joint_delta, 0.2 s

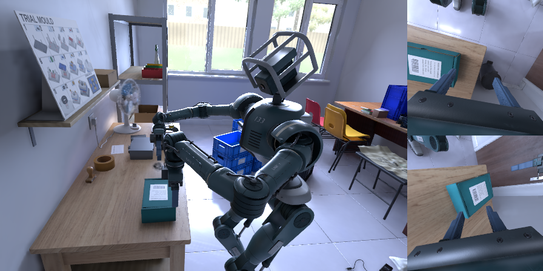R joints 66 53 -70 89 -60 64 -154, 507 -159 166, 4 77 -64, 5 64 77, 50. L joints 83 42 -78 103 86 -98 59, 457 173 180, 1 0 -100, 3 100 0, 84. Torso joints 359. Base. Camera 512 865 703, -19 -90 -38, -98 19 6

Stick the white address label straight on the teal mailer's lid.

done
